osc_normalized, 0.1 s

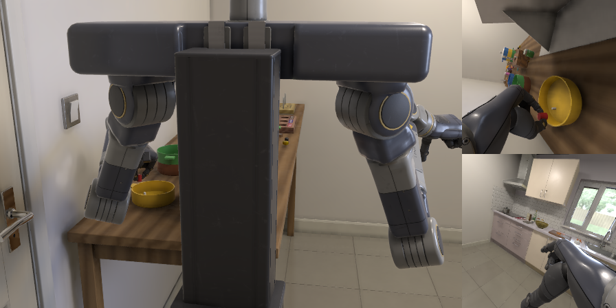R 503 -418 250, 53 -23 -82, 29 -86 43, 72, tips 15 -13 123, 15 106 124, 7 44 74, -10 40 66, -22 39 60. L 580 435 90, 23 40 -89, -86 52 1, 3, tips 15 -34 124, 16 -58 125, 6 -45 63, -10 -41 57, -22 -41 52. Base. Camera -799 -148 596, 94 20 -28, 21 -98 0

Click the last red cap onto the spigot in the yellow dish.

[0.000, 0.000, 0.000, 0.000, 0.000, 0.000, -0.51, 0.000, 0.000, 0.000, 0.000, 0.000, 0.000, 0.000, 0.000, 0.000, 0.000, 0.000, 0.000, 0.000, 0.000, 0.000, 0.055, 0.003, -0.036, 0.002, 0.000, 0.006, 1.00, 0.000, 0.000, 0.000, 0.000, 0.000, 0.000, 0.000, 0.000, 0.000, 0.000, 0.000, 0.000, 0.000, 0.000, 0.000, 0.000, 0.000, 0.000]
